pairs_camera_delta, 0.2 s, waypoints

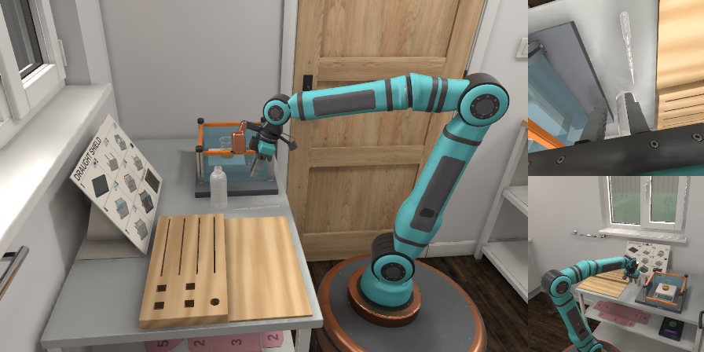R -32 -15 1320, -35 83 44, 11 50 -86, 27. Base. Camera 1572, 2 -87 -50

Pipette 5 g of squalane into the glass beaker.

position x=+30 y=+28 z=+3 rotation rx=-0.8 ry=-2.0 rz=+3.3 grip=-3 | base forward=+0 left=+0 turn_left=+0.0
